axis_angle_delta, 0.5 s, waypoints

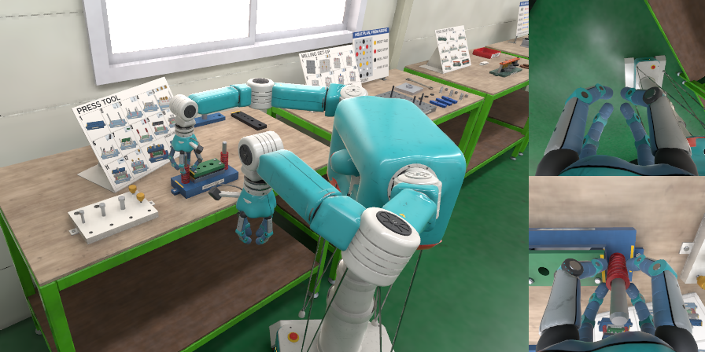R 598 -203 90, 0 1 -100, 99 -15 0, 37, tips 0 -25 123, 25 0 123, 0 26 123, -25 0 123. L 402 291 215, 1 0 -100, 65 -76 1, 19, tips 0 16 123, 16 0 123, 0 -16 123, -16 0 123. Base. Camera 471 981 801, -10 -84 -53, -99 7 7

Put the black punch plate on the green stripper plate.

right position: 0.0 0.0 10.0; thumb: 0.0 0.0 0.0; index: 0.0 0.0 0.0; middle: 0.0 0.0 0.0; ring: 0.0 0.0 0.0
left position: 0.0 0.0 0.0; gripper: 1.8; thumb: 0.0 -0.1 0.0; index: 0.0 0.0 0.0; middle: 0.0 0.0 0.0; ring: 0.0 0.0 0.0
base: 0.0 0.0 0.0
